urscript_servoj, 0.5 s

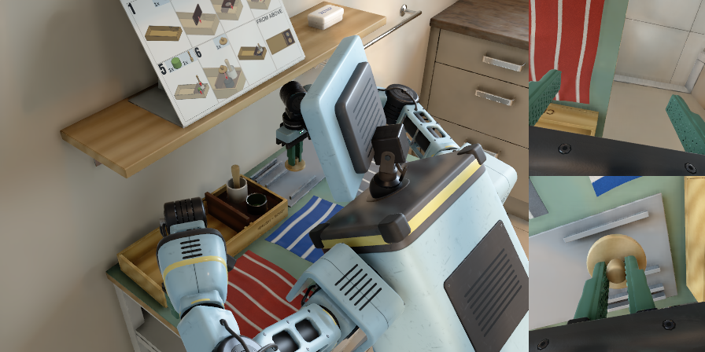R joints 136 32 -83 91 98 -102 60, 561 -158 114, 0 0 -100, 0 100 0, 18. L joints 60 116 3 126 125 -97 33, 328 407 193, 0 0 -100, 0 100 0, 110. Torso joints 245. Base. Camera -299 819 1052, 57 -56 -61, -72 -69 -4
servoj([2.3750, 0.5577, -1.4417, 1.5798, 1.7122, -1.7785, 1.0434]) # right
rq_move(213) # right
servoj([1.0497, 2.0163, 0.0475, 2.1931, 2.1895, -1.6960, 0.5788]) # left
rq_move(0) # left
set_torso([0.245])
set_base([0.000, 0.000, 0.0000])

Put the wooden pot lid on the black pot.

servoj([2.3815, 0.3415, -1.4300, 1.4834, 1.7133, -1.7727, 1.1647]) # right
rq_move(234) # right
servoj([1.0513, 2.0155, 0.0463, 2.1932, 2.1890, -1.6959, 0.5787]) # left
